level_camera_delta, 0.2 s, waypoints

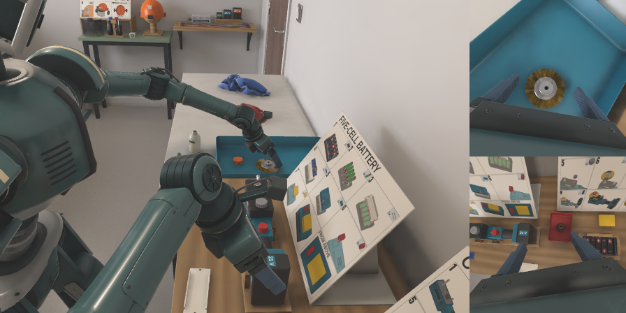R 62 434 408, 51 84 16, 30 0 -95, 88. L 147 665 1123, 47 84 27, 51 -2 -86, 110. Base. Camera 1511, 2 51 86, 100 -4 0

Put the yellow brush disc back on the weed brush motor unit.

R500500500 L501517501500500500500
